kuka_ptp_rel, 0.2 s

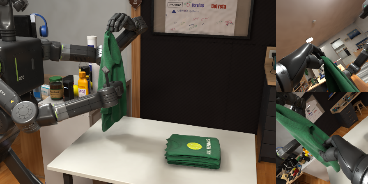R joints 63 17 -51 66 130 -74 10, 460 53 1113, -80 58 -18, 59 81 0, 0, tips 15 46 121, 19 58 126, 3 56 124, -12 52 122, -28 53 109. L joints 78 33 -35 72 -31 77 128, 466 112 1351, -18 -86 -47, 9 46 -88, 0, tips 15 -46 122, 24 -58 126, 4 -55 125, -12 -50 122, -27 -51 109. Torso joints 336. Base. Camera 1019 -1165 1531, -30 90 -32, 95 32 0

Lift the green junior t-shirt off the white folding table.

R: PTP_REL {A1 0.72, A2 3.02, A3 -1.40, A4 3.57, A5 0.19, A6 3.48, A7 1.89}
L: PTP_REL {A1 -0.25, A2 1.70, A3 0.01, A4 1.09, A5 -0.65, A6 -0.99, A7 0.71}
